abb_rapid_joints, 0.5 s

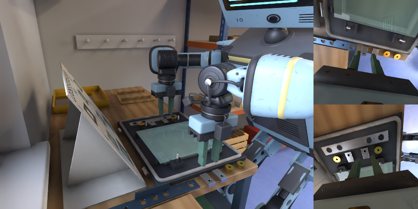R joints 118 44 -78 117 -90 99 -17, 460 -182 66, 0 0 -100, -100 1 0, 31. L joints 132 34 -97 105 97 -87 -21, 504 139 65, 1 0 -100, -100 1 -1, 30. Torso joints 311. Base. Camera 812 467 372, -41 -84 -35, -90 43 1
T_ROB_R: MoveAbsJ [117.8,44.0,-78.0,116.6,-89.6,99.0,-17.2], vmax, fine, tool0;
T_ROB_R: g_MoveTo 30.6;
T_ROB_L: MoveAbsJ [132.5,34.5,-96.6,104.8,96.5,-86.7,-20.9], vmax, fine, tool0;
T_ROB_L: g_MoveTo 30.4;
Set_torso [310.8];
Set_base [0.0,0.0,0.0];

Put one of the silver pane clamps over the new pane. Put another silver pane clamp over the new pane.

T_ROB_R: MoveAbsJ [115.4,44.3,-79.2,116.9,-92.4,97.1,-16.9], vmax, fine, tool0;
T_ROB_L: MoveAbsJ [129.1,34.6,-98.0,104.4,93.1,-84.2,-20.7], vmax, fine, tool0;
